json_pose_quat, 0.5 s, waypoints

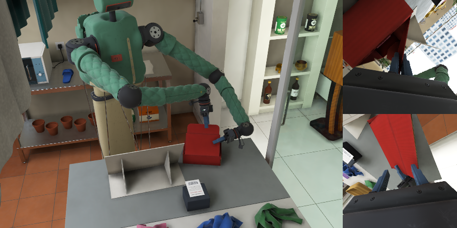R 640 288 999, 30 -5 -95, -69 68 -26, 60. L 709 299 899, -29 -91 -28, 42 -39 82, 8. Base. Camera 1891 -748 2138, -71 44 -55, 54 84 -2
{"right": {"position": [0.640, 0.288, 0.999], "rotation": [0.129, -0.394, 0.906, -0.085], "gripper": 0.060}, "left": {"position": [0.709, 0.299, 0.899], "rotation": [0.545, 0.796, 0.095, -0.247], "gripper": 0.008}, "base": [0.000, 0.000, 0.000]}

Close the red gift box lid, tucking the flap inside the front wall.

{"right": {"position": [0.633, 0.293, 0.938], "rotation": [0.144, -0.419, 0.890, -0.106]}, "left": {"position": [0.709, 0.299, 0.897], "rotation": [0.550, 0.794, 0.091, -0.243], "gripper": 0.007}}
